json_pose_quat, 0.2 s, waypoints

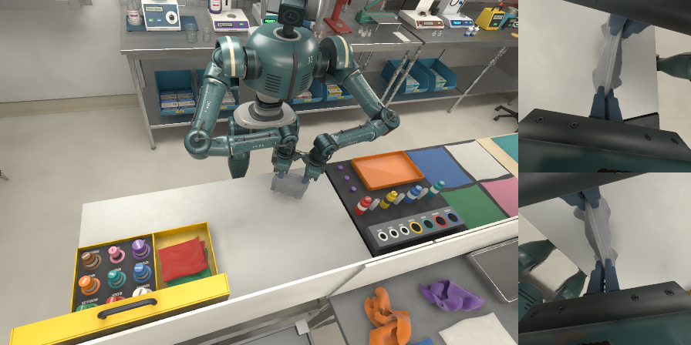R 341 -47 131, 4 7 -100, 89 -45 0, 4. L 386 41 132, -3 -6 -100, -89 46 0, 4. Base. Camera 931 -417 961, -57 27 -77, 27 95 13
{"right": {"position": [0.341, -0.047, 0.131], "rotation": [0.021, -0.850, -0.525, -0.034], "gripper": 0.004}, "left": {"position": [0.386, 0.041, 0.132], "rotation": [0.029, 0.518, -0.855, 0.015], "gripper": 0.004}, "base": [0.000, 0.000, 0.000]}

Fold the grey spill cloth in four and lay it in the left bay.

{"right": {"position": [0.349, -0.052, 0.132], "rotation": [0.024, -0.811, -0.583, -0.029], "gripper": 0.002}, "left": {"position": [0.382, 0.043, 0.133], "rotation": [0.028, 0.577, -0.816, 0.017], "gripper": 0.001}}
